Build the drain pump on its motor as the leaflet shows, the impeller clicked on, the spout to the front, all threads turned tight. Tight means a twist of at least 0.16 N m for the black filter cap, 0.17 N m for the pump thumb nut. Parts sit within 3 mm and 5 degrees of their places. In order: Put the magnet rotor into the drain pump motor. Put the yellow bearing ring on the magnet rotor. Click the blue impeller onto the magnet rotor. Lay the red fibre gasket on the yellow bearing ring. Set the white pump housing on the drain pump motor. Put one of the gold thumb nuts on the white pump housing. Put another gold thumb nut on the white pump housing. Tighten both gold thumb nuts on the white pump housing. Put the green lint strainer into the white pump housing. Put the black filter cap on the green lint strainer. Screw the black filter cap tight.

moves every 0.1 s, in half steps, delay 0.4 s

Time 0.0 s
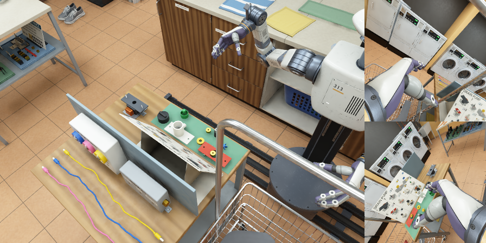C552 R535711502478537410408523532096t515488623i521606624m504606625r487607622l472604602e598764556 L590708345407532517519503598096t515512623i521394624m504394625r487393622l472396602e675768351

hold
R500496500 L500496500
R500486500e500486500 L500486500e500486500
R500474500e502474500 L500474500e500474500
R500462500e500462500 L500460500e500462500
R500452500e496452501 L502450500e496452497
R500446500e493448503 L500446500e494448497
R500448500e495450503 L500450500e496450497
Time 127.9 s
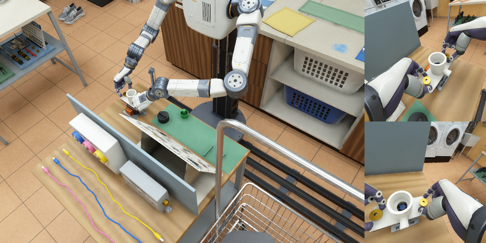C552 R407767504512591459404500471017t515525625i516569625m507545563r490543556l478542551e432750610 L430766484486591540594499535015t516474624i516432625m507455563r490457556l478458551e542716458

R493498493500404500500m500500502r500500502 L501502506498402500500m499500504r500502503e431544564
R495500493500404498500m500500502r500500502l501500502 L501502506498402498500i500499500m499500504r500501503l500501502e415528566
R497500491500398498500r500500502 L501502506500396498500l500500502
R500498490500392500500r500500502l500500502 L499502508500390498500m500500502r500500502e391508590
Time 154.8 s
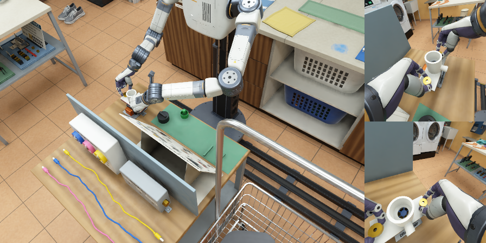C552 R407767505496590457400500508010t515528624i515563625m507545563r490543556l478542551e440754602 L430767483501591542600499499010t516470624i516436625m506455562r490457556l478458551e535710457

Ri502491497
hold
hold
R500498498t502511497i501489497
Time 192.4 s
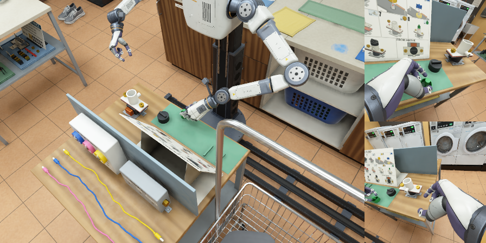C552 R409741547554571454435500424022t515521624i515572625m507544574r490541566l478539560e428714664 L484775477443567548565500576017t515475624i515431626m506457574r490460566l479461560e604714467

Lt500500499i500503499
Lt500496499i501506498r500500499l500500499
Lt501491497i502510496m500500497r500500497l500500497
Lt501487496i502511496l501500497
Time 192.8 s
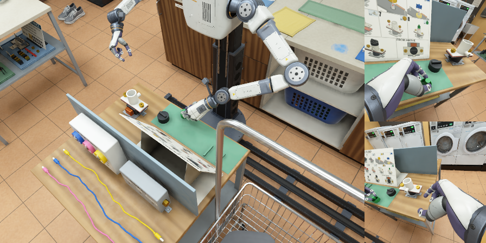C552 R409741547554571454435500424022t515521624i515572625m507544574r490541566l478539560e428714664 L484775477443567548565500576006t515468624i515439626m506457574r490460566l479461560e604714467

Lm500500497r500500497
Lm500500497r500500497l501499497
L500484500m500500497
L498454500m500500497r500500497e502468484
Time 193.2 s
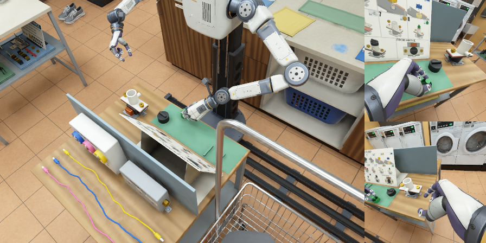C552 R409741547554571454435500424022t515521624i515572625m507544574r490541566l478539560e428714664 L484775477443567548565500576004t515468624i516442625m506457574r490460565l478461559e604714467

L490420502m500500497r500500497l500500498e498450473
L477392504500502500500
L460382510t502489497m500500497r500499497l500500498
L445384514500504500500
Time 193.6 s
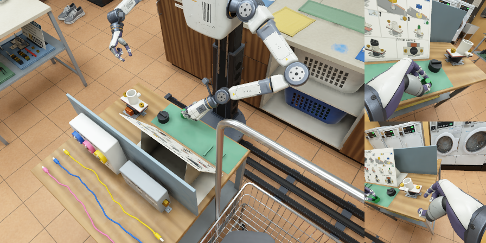C552 R409741547554571454435500424022t515521624i515572625m507544574r490541566l478539560e428714664 L484774477443567548565500576003t515467624i516442625m506456569r490460561l479460555e604714467

L422406520500506500500m500500497l500499498
L395440524500510500500
L376470527500512500500m500499498r500499499l500499499e370524465
L370490528500510500500e362524476
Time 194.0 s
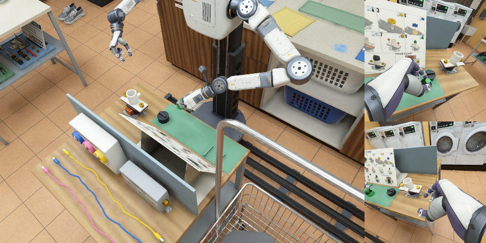C552 R409741547554571454435500424022t515521624i515572625m507544574r490541566l478539560e428714664 L479754478444567549565500576003t515467624i516442625m507456566r490460559l479460553e602704461

L368496530500510500500e360522488
L369500532500510502500r499499499l500499500e363518499
L374496531500510502500
L385494526500508502500
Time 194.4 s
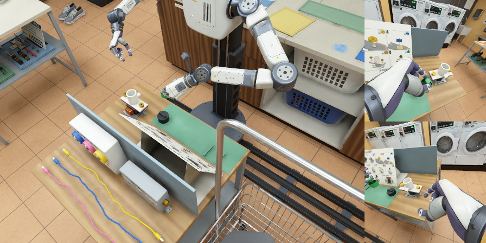C552 R409741547554571454435500424022t515521624i515572625m507544574r490541566l478539560e428714664 L460740483447567552570500571004t515467624i516442625m507456564r490459557l478459551e583705453

L408500520500506500500
L444514511
L475520504
L494514501
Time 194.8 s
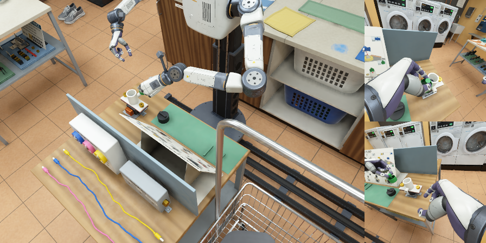C552 R409741547554571454435500424022t515521624i515572625m507544574r490541566l478539560e428714664 L433739489451567556575500566004t515467624i516442625m507455563r490457556l478458551e554708452

hold
hold
hold
L498506500
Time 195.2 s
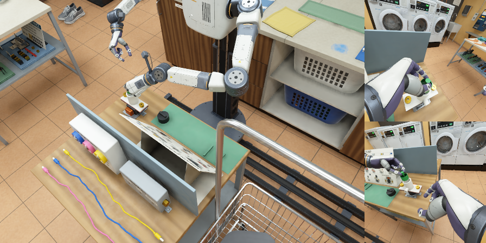C552 R409742547554571454435500424022t515521624i515572625m507544574r490541566l478539560e428714664 L419741493453567558577500563004t515467624i516442625m507455563r490457556l478458551e541709455

L498512500500500498500
hold
L500504498500500498500
hold
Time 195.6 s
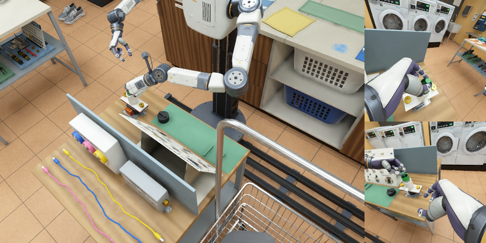C552 R409741547554571454435500424022t515521624i515572625m507544574r490541566l478539560e428714664 L419742493453567557577500564004t515467624i516442625m507455563r490457556l478458551e541709456

hold
hold
L500508500
L500516502e498502502
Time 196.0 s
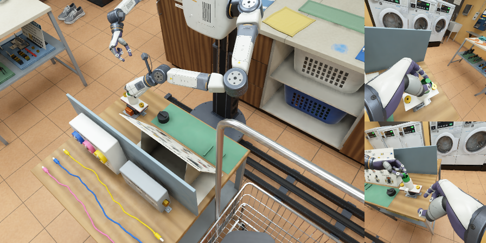C552 R409741547554571454435500424022t515521624i515572625m507544574r490541566l478539560e428714664 L419743492453567558577499564004t515467624i516442625m507455563r490457556l478458551e540710456

L500528502
L498534500
L500538500
L500534500
L500522502
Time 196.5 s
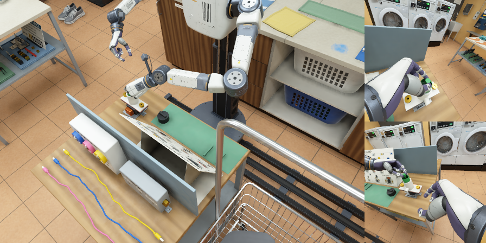C552 R409741547554571454435500424022t515521624i515572625m507544574r490541566l478539560e428714664 L419745492453567558577499564004t515467624i516442625m507455563r490457556l478458551e540710456

L500508500
hold
hold
Lt501494499i501505499
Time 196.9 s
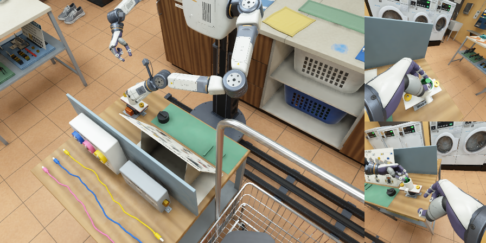C552 R409741547554571454435500424022t515521624i515572625m507544574r490541566l478539560e428714664 L419752492454567558577499563004t515467624i516442625m507455563r490457556l478458551e540713458

Lt499500500i500500501
Lt500502500i500498500
Lt499504500i499496500
Lt500504500i499496499
hold
Li500496500m500500502r500501502l500501501
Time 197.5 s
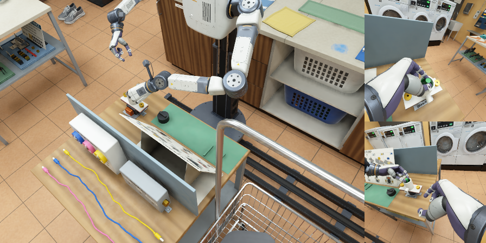C552 R409741547554571454435500424022t515521624i515572625m507544574r490541566l478539560e428714664 L419753492453567558577499564005t516468624i516441626m507455563r490457556l478458551e540714458

hold
Li500497500
Lt499501500i499497500l501500501
L500490500
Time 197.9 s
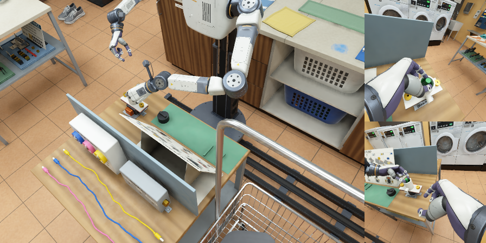C552 R409741547554571454435500424022t515521624i515572625m507544574r490541566l478539560e428714664 L419753492453567558577499564010t516471624i516438625m507455563r490457556l478458551e540714458

L500470498
L509456495497494495500m500500502r500500502l500500501
L521454493492486487500i500501500m500502504r500502503l500500503
L532466489487476480500i500501500m500500503r501503504l501502505e502474488
L537478484486472475500m500502504r501502504
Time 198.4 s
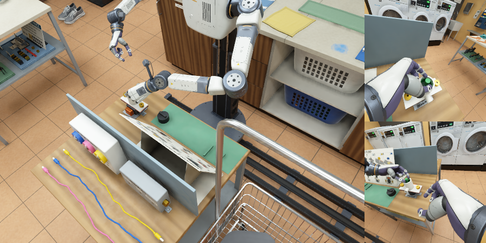C552 R409741547554571454435500424022t515521624i515572625m507544574r490541566l478539560e428714664 L419752493453567558577499564013t515472624i515433625m507455565r490458558l478459553e540714458

L535490485487474478500m500501504r500500502l500501502
L528494488489480482500r500500502l500500502
L517496493492488487500r500500502
L507500497497494493500m499500502r500500502
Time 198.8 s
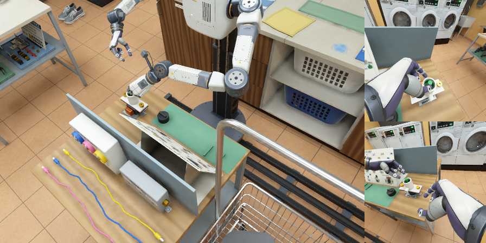C552 R409741547554571454435500424022t515521624i515572625m507544574r490541566l478539560e428714664 L424744490454575547569496573013t515473624i515433625m507456568r490461562l478460556e541710456

hold
Lm500499502r500499501l500500501
Lm500499501
L502500500m500499501
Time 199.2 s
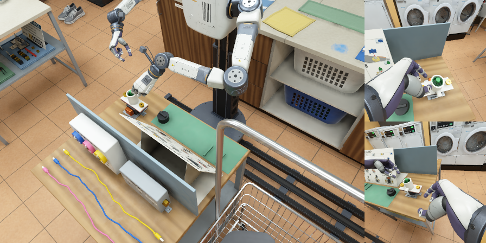C552 R409741547554571454435500424022t515521624i515572625m507544574r490541566l478539560e428714664 L429743487458583536559494581012t515473624i515434625m507458572r490461564l478461559e540706455

R501500494 L505498497m500499501 B500500498
R504500488500498500500 L509500491500498500500 B500500494
R505500481500496500500 L515500484500494500500 B500500489
R506500475500494500500 L522500479500494500500 B500500485
R509498469500492500500 L524500475500492500500 B500500483
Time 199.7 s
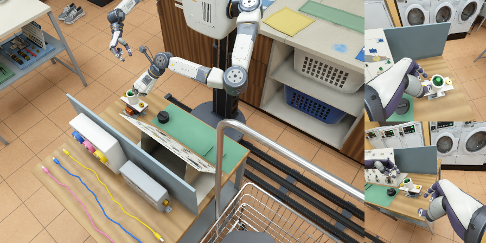C552 R409741547554571454435500424022t515521624i515572625m507544574r490541566l478539560e428714664 L429743488458583536558494581012t515473624i515434625m506457573r490460566l478461560e540706455

R510498465498492500500 L527500472500492500500 B500500481
R512500461498492500500 L529500472500492500500e532492489 B500500480
R512500461500492500500 L531500470500492500500 B500501479
R510500465500492500500 L529500472500492500500 B500500481
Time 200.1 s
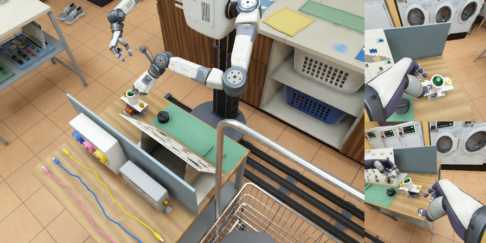C552 R409742547554571454435500424022t515521624i515572625m507544574r490541566l478539560e427713665 L429743488458583536558494581013t515473624i515434625m506457574r490460566l478461560e539706454

R509500469500492500500 L524502473500492500500 B500500483
R508500475500494500500 L520502479500494498500 B500500486
R505500481500496500500 L514500486500496498500 B500500489
R502500488 L509498491500498500500 B500500494
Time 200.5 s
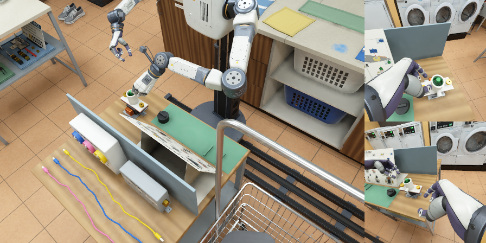C552 R409741546554571454435500424022t515521624i515572625m507544574r490541566l478539560e426714665 L429743488458583536558494581013t515473624i515434625m506457574r490460566l478461560e538705451

L505500497
hold
hold
hold
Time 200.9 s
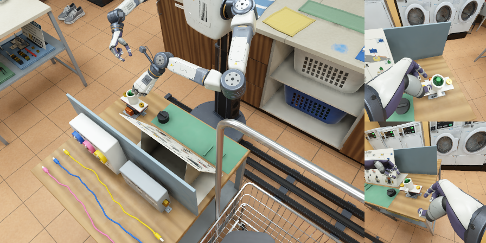C552 R409741546554571454435500424022t515521624i515572625m507544574r490541566l478539560e427718664 L429743488458583536558494581013t515473624i515434625m506457574r490460566l478461560e537705449

hold
Lt500502501i500497501m500500502
Lt499512502i500486502m499498515
Lt499526502i502475502m498481539
Lt500534499i506469499m497452547
Lt501528496i505476497m498442534
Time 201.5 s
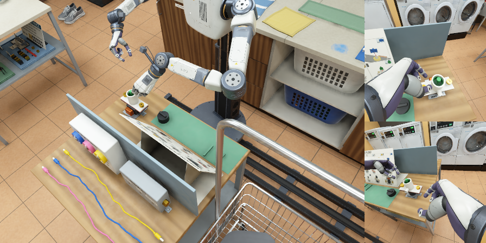C552 R409741546554571454435500424022t515521624i515572625m507544574r490541566l478539560e427719664 L429743487458583536558494581013t515473624i515434625m506457574r490460566l478461560e537705449

Lt501516496i507485496m502459512
Li504493498m503477501
hold
hold
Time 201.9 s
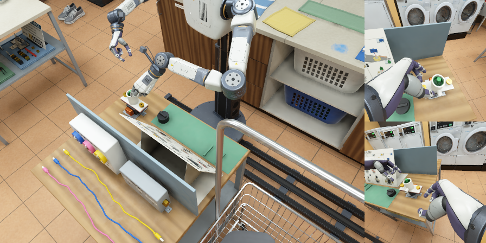C552 R409741546554571454435500424022t515521624i515572625m507544574r490541566l478539560e427719664 L429743487458583536558494581056t514496627i517409628m504440612r490460566l478461560e537705449

hold
hold
hold
L505506497498512498500t500489502i500514501m500512500
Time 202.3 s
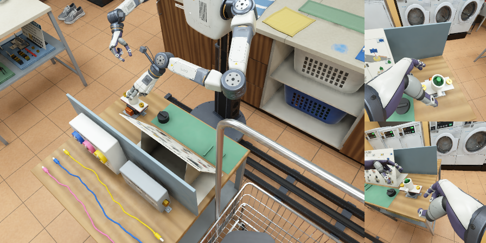C552 R409741546554571454435500424022t515521624i515572625m507544574r490541566l478539560e427719664 L429743487458583536558494581096t515511623i523394624m506395625r490460566l478461560e537705449

L511512492495524493500
L518518487492538489500i500506500m500511500
L520522487490548486500t500494500i500502500m500505500
L521524485488552484500t500497500i500502500m500501500
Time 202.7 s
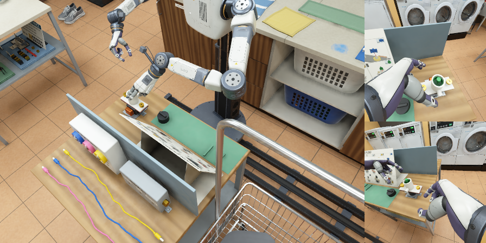C552 R409741546554571454435500424022t515521624i515572625m507544574r490541566l478539560e427719664 L429743488458583537559494581096t515512623i524394624m507394625r490460566l478461560e537705449

L523526485488554486500t500493501i500506501m500502500r500500498l501500498
L525528484486554488500t500498500i500501500m500502500r499500500l501500500e507470491
L529530484483554489500t500501500m500501500r500500501e501474494
L529530484483554491500
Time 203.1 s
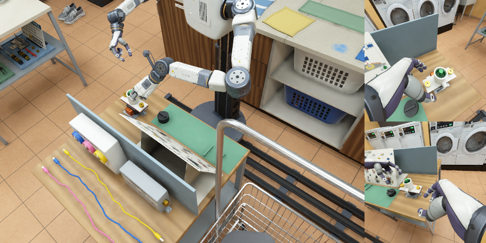C552 R409741546554571454435500424022t515521624i515572625m507544574r490541566l478539560e427719664 L434747485477588541579492561079t515500625i523406625m506407625r490460566l478461560e541701447

L528530486483554491500
L531532485481554493500
L535534485481556495500
L532532487480556497500
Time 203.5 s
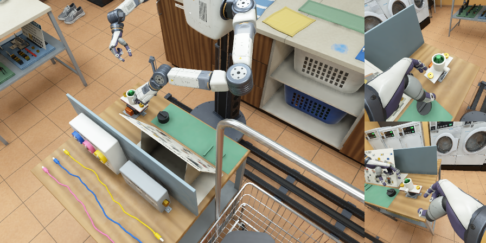C552 R409741546554571454435500424022t515521624i515572625m507544574r490541566l478539560e427719664 L439753482497593537594490533073t515497625i523409626m506408625r490460565l479461559e542695445

L528526490480554499500
L524524492482552501500
L523524494482550501500
L519520493486540502500e498498500
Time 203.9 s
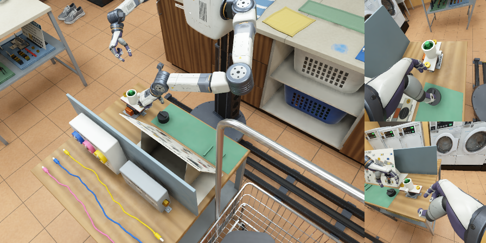C552 R409741546554571454435500424022t515521624i515572625m507544574r490541566l478539560e427719664 L447760478515597521599486492076t515499625i523408625m506408625r490460566l479461560e542695445

L515514494490528500500
L509506495494514501500
hold
L500500500
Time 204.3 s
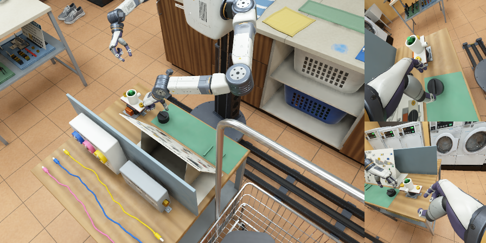C552 R409741546554571454435500424022t515521624i515572625m507544574r490541566l478539560e427719664 L452765476518598501590484460076t515499625i523408625m506408625r490460566l479461560e542696446

hold
hold
hold
hold
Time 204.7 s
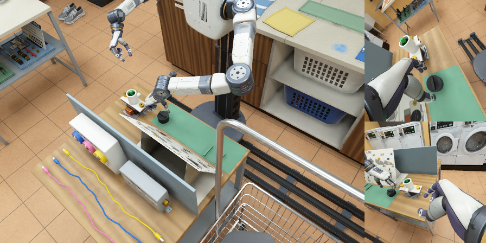C552 R409741546554571454435500424022t515521624i515572625m507544574r490541566l478539560e427719664 L454766475518598496586483452076t515499625i523408625m506408625r490460566l479461560e542695445

L500500502
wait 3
L502520498
L507540497500502500500
L509552497
L506550499
L506544499
L504534499
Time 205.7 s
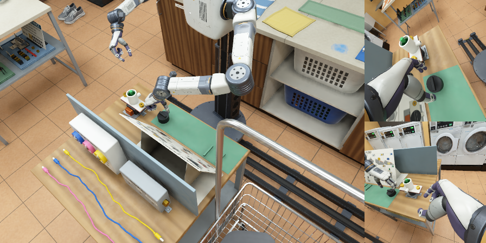C552 R409741546554571454435500424022t515521624i515572625m507544574r490541566l478539560e427719664 L454768475518598496586483452076t515499625i523408625m506408625r490460566l479461560e542696446

L504520499
hold
hold
L500500500
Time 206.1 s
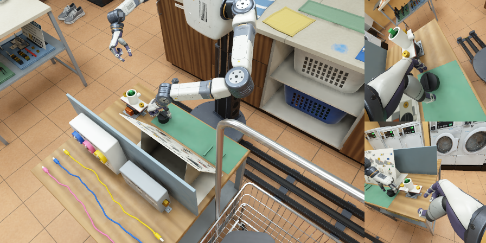C552 R409741546554571454435500424022t515521624i515572625m507544574r490541566l478539560e427719664 L455778475518598496586483451076t515499625i523408625m506408625r490460566l479461560e542701447

hold
Lt500497500i500505500m500505500
hold
Lt500497500i500505500m500505500
Lt500497500i500505500m500505500
Lt500497500i500505500m500505500
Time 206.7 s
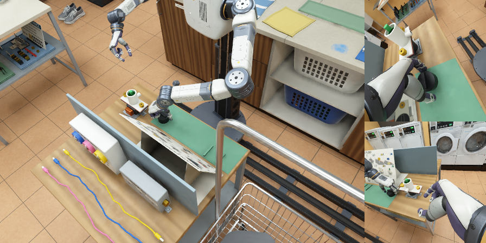C552 R409741546554571454435500424022t515521624i515572625m507544574r490541566l478539560e427719664 L456780474518598496586483452076t515499625i523408625m506408625r490460566l479461560e542702447

Lt500497500i500505500m500505500
Lt500497500i500505500m500505500
Lt500497500i500505500m500505500
Lt500496500i500505500m500505500
